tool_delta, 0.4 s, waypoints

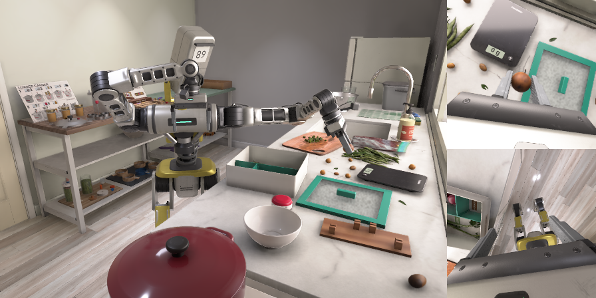R -117 290 1081, 0 100 0, -100 0 -10, 110. L 468 375 1084, 48 85 -22, -42 0 -91, 37. Base. Camera 504, 0 33 95, 100 0 0

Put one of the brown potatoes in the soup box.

R500500500 L381572430500475500497 B500500500
